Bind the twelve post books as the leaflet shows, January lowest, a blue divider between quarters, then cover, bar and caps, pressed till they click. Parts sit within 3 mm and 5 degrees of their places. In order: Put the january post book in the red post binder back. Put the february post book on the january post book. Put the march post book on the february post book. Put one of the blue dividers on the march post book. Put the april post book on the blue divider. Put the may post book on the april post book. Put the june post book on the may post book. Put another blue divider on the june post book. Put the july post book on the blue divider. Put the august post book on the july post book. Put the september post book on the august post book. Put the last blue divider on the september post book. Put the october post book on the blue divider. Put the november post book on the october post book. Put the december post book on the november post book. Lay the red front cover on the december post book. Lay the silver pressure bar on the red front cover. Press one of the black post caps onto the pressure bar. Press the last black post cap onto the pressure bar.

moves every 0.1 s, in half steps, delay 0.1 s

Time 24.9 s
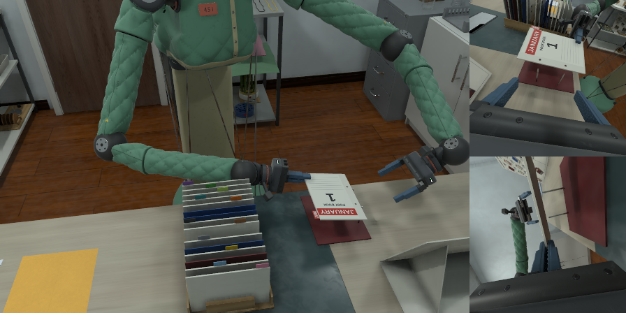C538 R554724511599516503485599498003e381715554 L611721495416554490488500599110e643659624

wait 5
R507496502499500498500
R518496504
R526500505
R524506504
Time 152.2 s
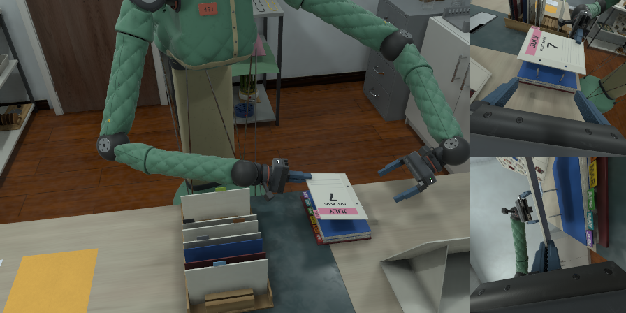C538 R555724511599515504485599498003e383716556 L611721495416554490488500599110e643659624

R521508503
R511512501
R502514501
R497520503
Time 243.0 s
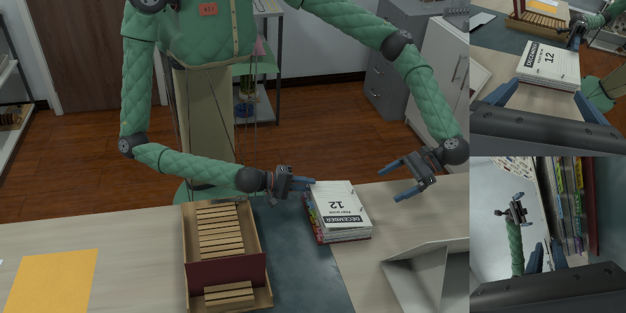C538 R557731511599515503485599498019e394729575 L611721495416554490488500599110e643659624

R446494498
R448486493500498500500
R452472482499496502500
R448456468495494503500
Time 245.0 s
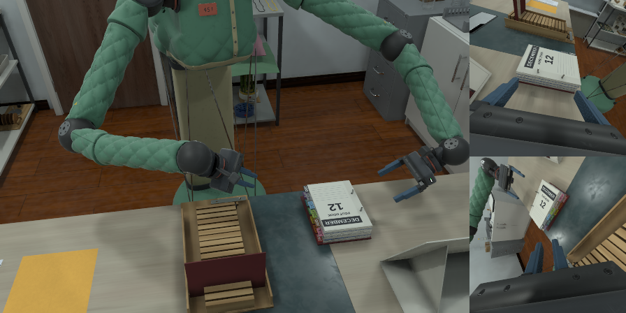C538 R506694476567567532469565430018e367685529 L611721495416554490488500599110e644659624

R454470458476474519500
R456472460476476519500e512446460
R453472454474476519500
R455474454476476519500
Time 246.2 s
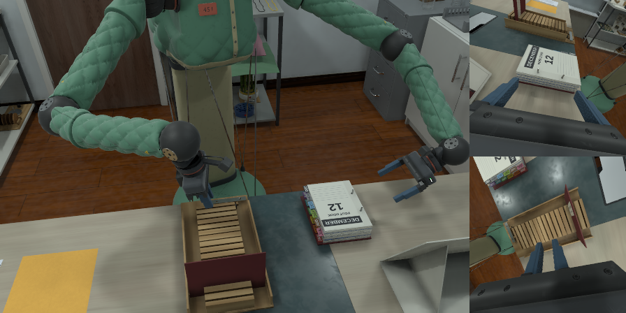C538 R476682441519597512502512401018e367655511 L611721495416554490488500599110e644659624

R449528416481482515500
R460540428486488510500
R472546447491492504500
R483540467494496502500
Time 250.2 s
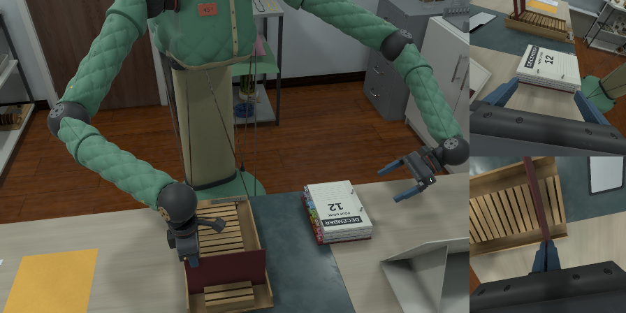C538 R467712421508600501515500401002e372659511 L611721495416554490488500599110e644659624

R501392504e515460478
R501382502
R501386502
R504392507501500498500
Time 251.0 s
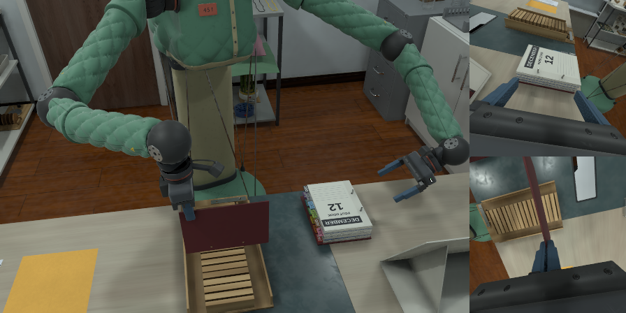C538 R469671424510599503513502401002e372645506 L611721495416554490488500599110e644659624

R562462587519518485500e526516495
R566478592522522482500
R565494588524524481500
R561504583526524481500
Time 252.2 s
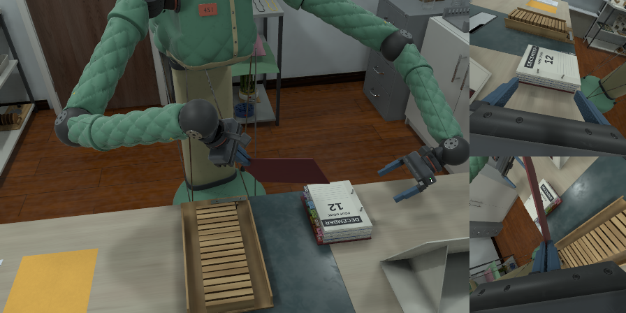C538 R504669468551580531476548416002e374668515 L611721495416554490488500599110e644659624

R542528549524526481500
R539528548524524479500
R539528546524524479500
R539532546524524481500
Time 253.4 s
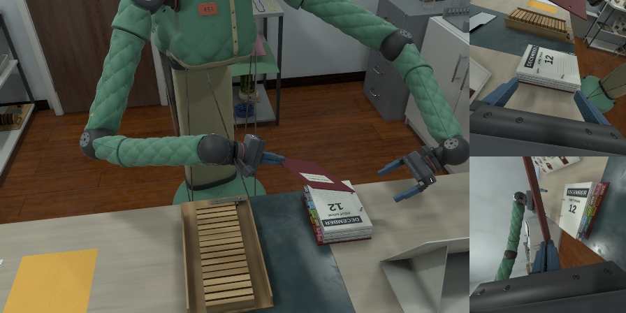C538 R530692495590537522471590469002e375705545 L611721495416554490488500599110e643659624

R552562546522526482500
R554570548522524482500
R555574545518520483500
R554574540513516488500
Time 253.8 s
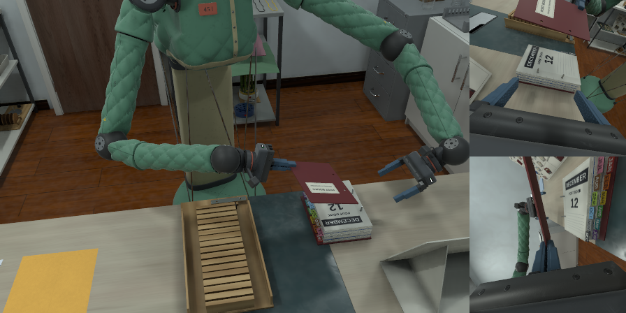C538 R541705504597522510479597489002e381719562 L611721496416554490488500599110e643659624

R547566529508510492500
R539554523505506495500
R528538513503504497500
R517522508
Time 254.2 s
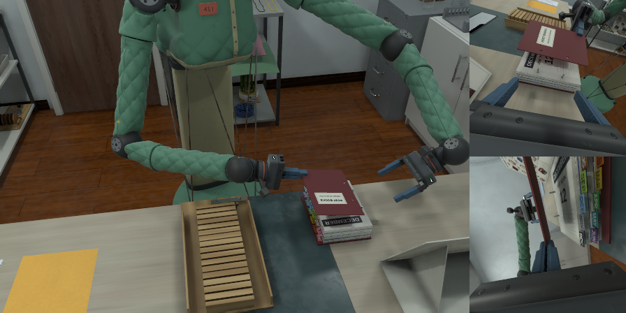C538 R551720510599515504485599497002e390728574 L611721495416554490488500599110e643659624

R509510504
R502502501
hold
hold
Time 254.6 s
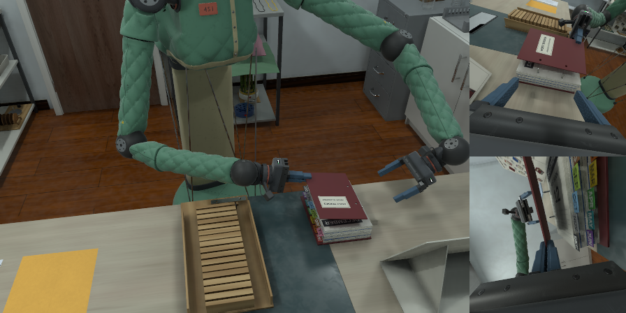C538 R554723511599515503485599499002e393729576 L611721495416554490488500599110e643659624

hold
hold
hold
R496496499
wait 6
R507498502
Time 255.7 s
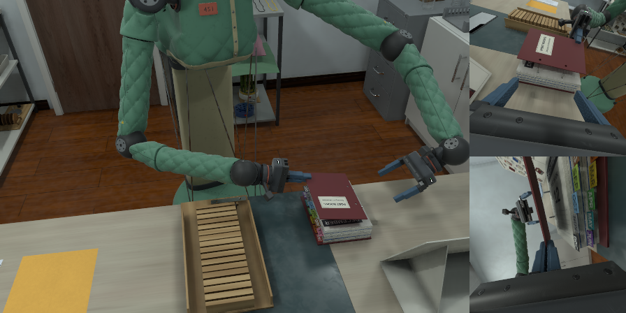C538 R554723511599515503485599499002e392729576 L611721495416554490488500599110e643659624

R517500502
R524504504498498501500
R522508505
R513512503
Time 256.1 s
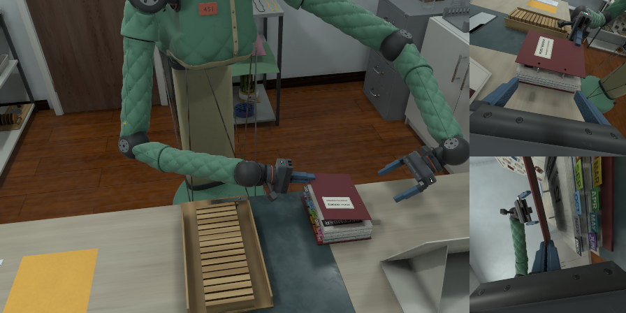C538 R558724511599515504485599498002e395729575 L611721495416554490488500599110e643659624

R502514501
R498514501
R496514501
R498514501
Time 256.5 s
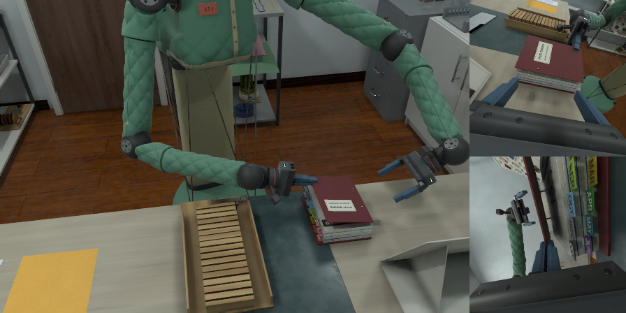C538 R559728511599516504485599498002e397730576 L611721495416554490488500599110e643659624

R498512501
hold
hold
hold
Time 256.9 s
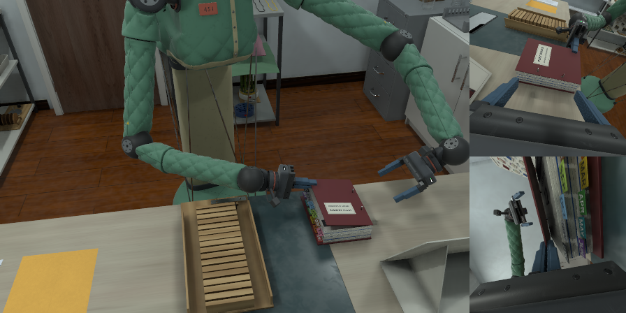C538 R559730511599516504484599498002e398730576 L611721495416554490488500599110e643659624

R499496502499500498515
hold
hold
R496496501500500500500
hold
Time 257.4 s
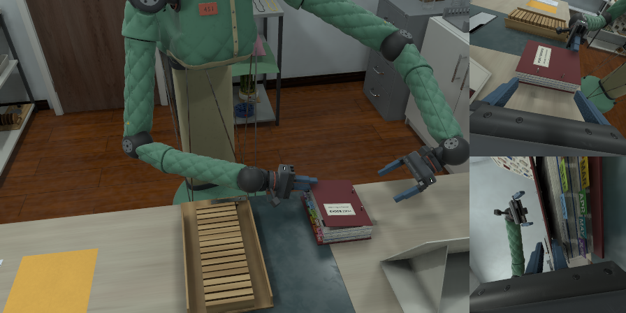C538 R559730511599515504485599498017e398730577 L611721495416554490488500599110e643659624

R486496502
R475498500
R458498499
R448496499
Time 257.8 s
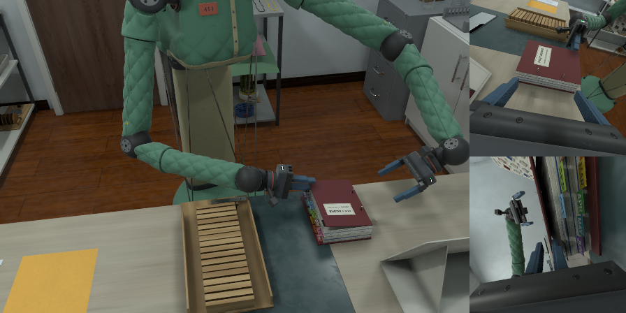C538 R557730511599515504485599498017e396730577 L611721495416554490488500599110e643659624

R440490499498498501500
R440484501497494503500
R442480501492488508500
R447480504485484512500
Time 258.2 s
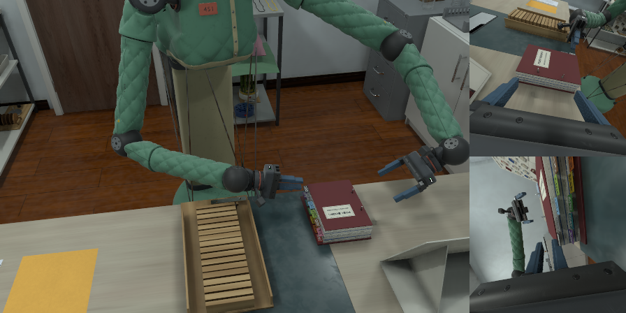C538 R546729511599516505484599496017e386729578 L611721496416554490488500599110e643659624

R452480504479478516500
R456484507480476518500
R460484504478474518500
R462488506478474518500
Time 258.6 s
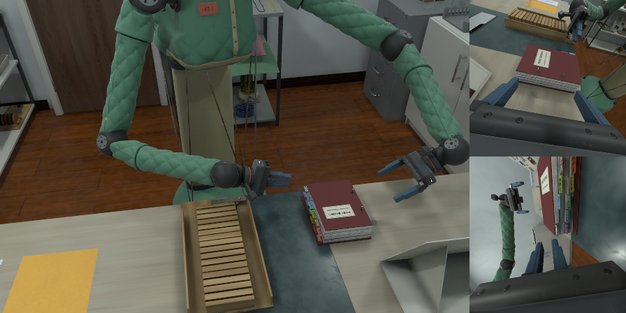C538 R536726512595528516475595481017e376722569 L611721495416554490488500599110e643659624

R464490505478474518500
R464492505478474520500
R466492503476474521500
R468492502478474518500
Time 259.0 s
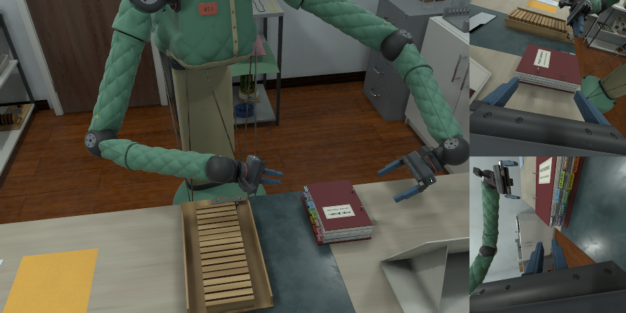C538 R529724513586544526468587462017e371713558 L611721495416554490488500599110e643659624

R468494502478474518500
R466494503478474520500
R466494503476474521500
R466494503478474518500
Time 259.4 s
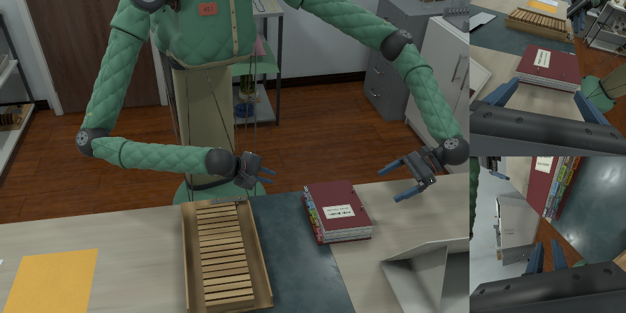C538 R523724513574559532466574443017e368705549 L611721495416554490488500599110e643659624

R468496502478474518500
R467496500478476520500
R467496500478476520500
R465496499478474520500
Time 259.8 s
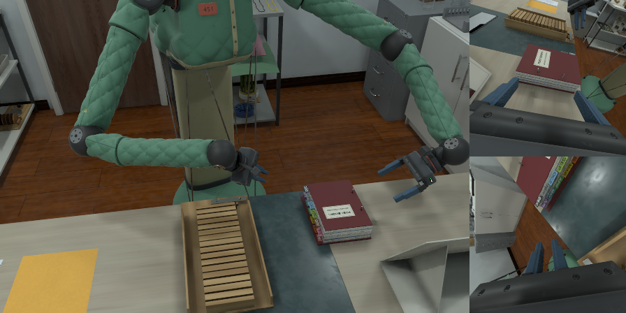C538 R516723513559574534468559426017e367698541 L611721495416554490488500599110e643659624

R465498499478474518500
R465498499478474518500
R465498499478474518500
R463500499478474520500
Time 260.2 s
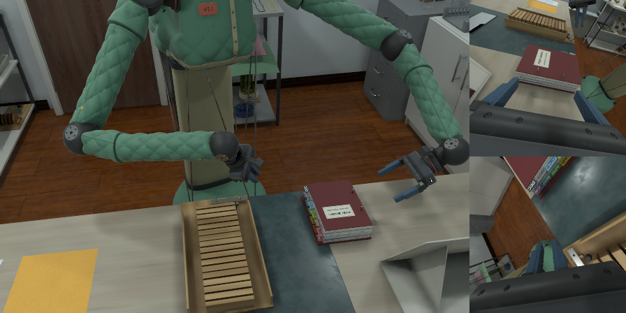C538 R509723513542586530476542413017e366691535 L611721495416554490488500599110e643659624

R463502499478476520500
R462502498478476518500
R460502498476474519500
R458504497478474520500
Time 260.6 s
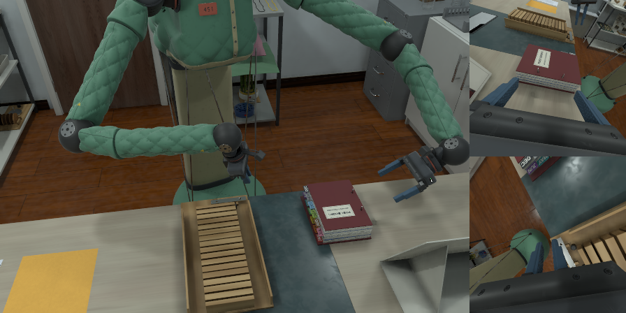C538 R502724512525594522488525404017e366685530 L611721495416554490488500599110e643659624

R456508497478476520500
R453512496478476518500
R456518497479478516500
R458524497483482515500
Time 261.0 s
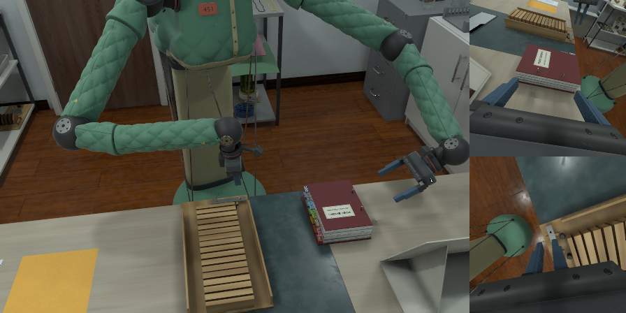C538 R494726511509599509503509400017e364680527 L611721495416554490488500599110e643659624

R463526499488486511500
R471526499491492506500
R482520501497496503500
R490510501
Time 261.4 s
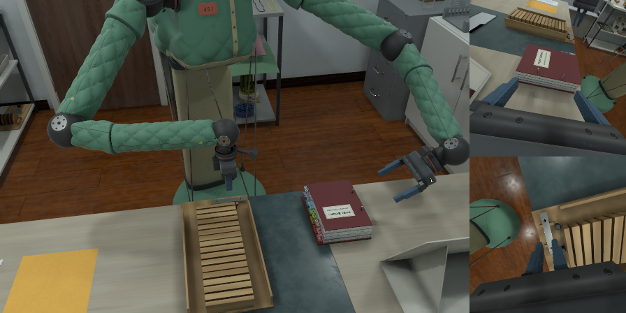C538 R486732511501600500513500401017e361678527 L611721495416554490488500599110e643659624

hold
hold
R498498501
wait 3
R494506500500500500511
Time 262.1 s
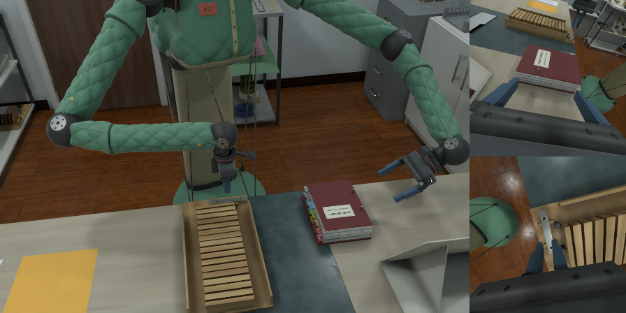C538 R485733511500600500514500401017e360678528 L611721495416554490488500599110e643659624

R489516499
R487526499
R487532499
R489536499498502501500
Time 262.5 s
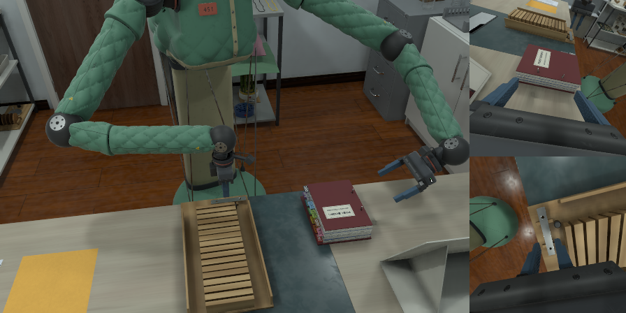C538 R484737510500600500514500401028e359679529 L611721495416554490488500599110e643659624

R492538500
R496534501
R498528501
R498518501
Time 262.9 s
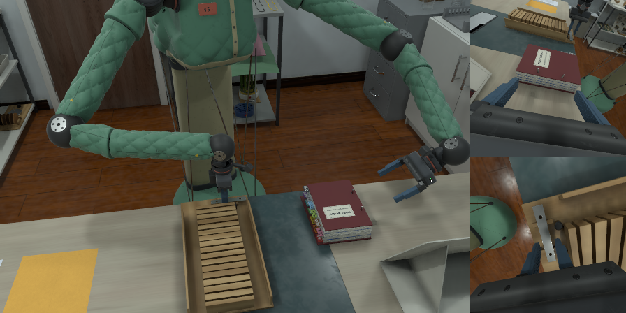C538 R483745510500600500513500401028e358681531 L611721495416554490488500599110e643659624

R498510501
hold
hold
hold
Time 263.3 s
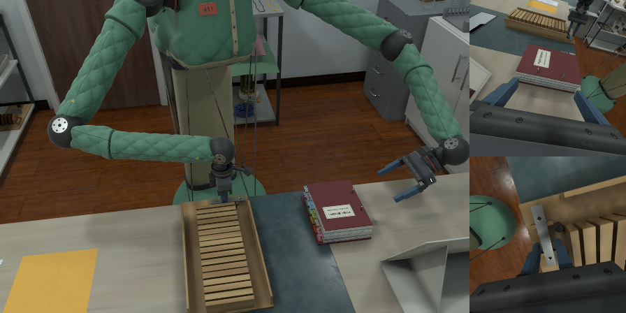C538 R483747510500600500513500401028e358682531 L611721495416554490488500599110e643659624

R499498502500500500472
hold
hold
hold
hold
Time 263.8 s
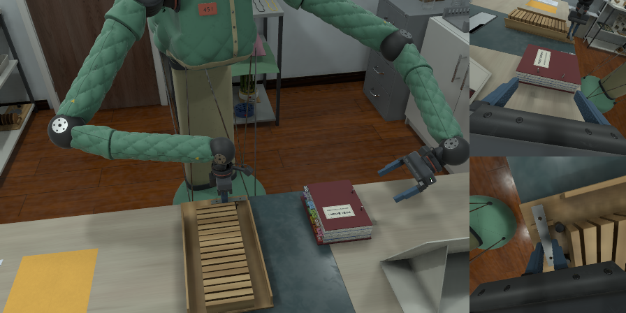C538 R483748510500600500513500401017e358682531 L611721495416554490488500599110e643659624

hold
R498490501
R498480501
R500462500
R501442502e505480480
R512424499500502500500
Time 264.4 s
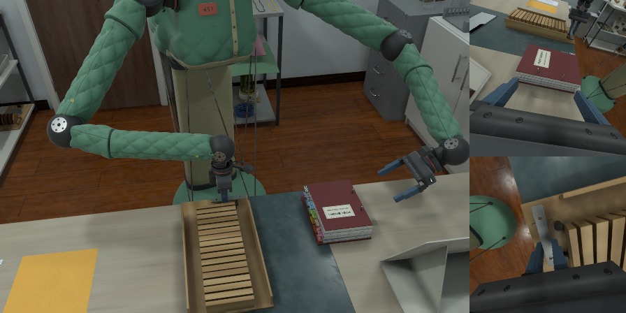C538 R483744510500600500513500401017e358681531 L611721495416554490488500599110e643659624

R532414498500506500500
R555414496502514499500
R571416494500522500500
R578422492500530500500
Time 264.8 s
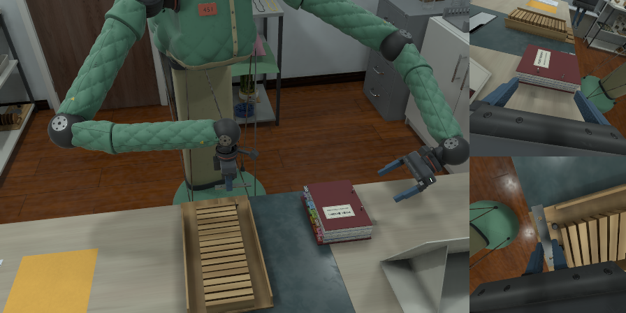C538 R489728509500600500508500400017e364678525 L611721495416554490488500599110e643659624

R583426493500534500500
R581436493500538500500
R577446494500540500500e590486464
R573454493499540498500e578458452
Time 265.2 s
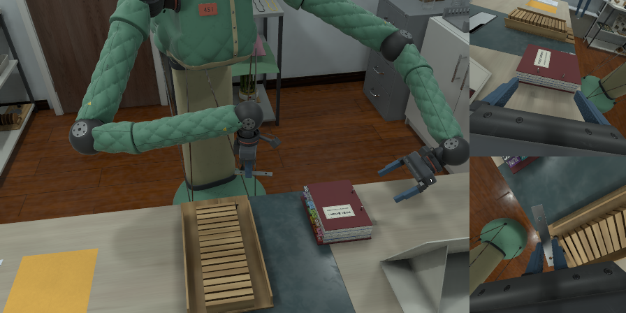C538 R506713507500600500484500401017e382680519 L611721495416554490488500599110e644659624

R572458489499540498500e576446451
R570466492499538498500e578470467
R568468492500538500500e575470472
R569474494500540500500e578470473
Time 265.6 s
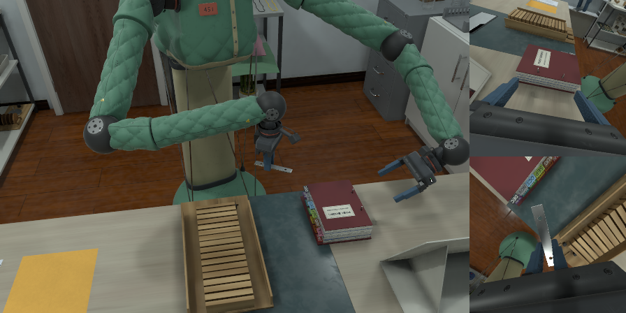C538 R521705505500600500457500410017e397672510 L611721495416554490488500599110e644659624

R569476494499540498500e578484484
R569482494499540498500e581502495
R568484492499538498500e578484490
R573488493500540500500e581472487
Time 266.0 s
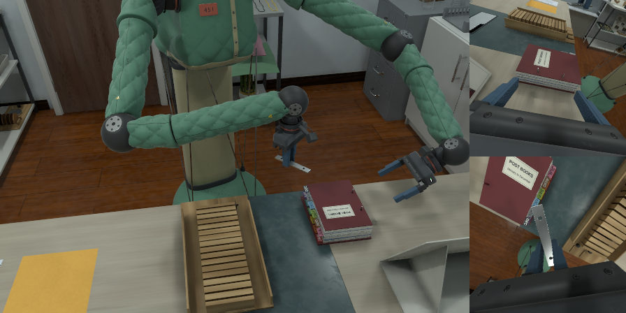C538 R536701504500600500433500426017e412668507 L611721495416554490488500599110e644659624

R575494493500538500500e583484495
R579502494499540498500
R582508491498540499500
R584516490498540499500
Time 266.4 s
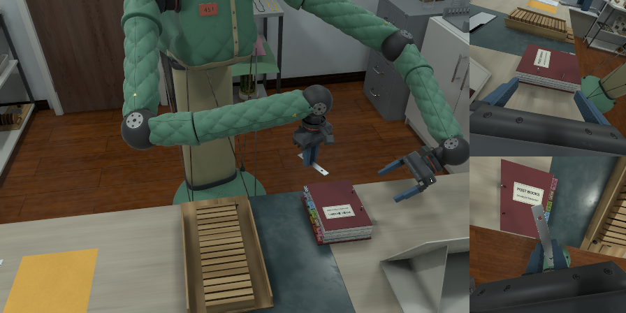C538 R552701502500600501415500447017e427665506 L611721495416554490488500599110e644659624

R587528492499538498500
R589546491499538498500
R589560491498534499500
R577570492498528499500e590516536
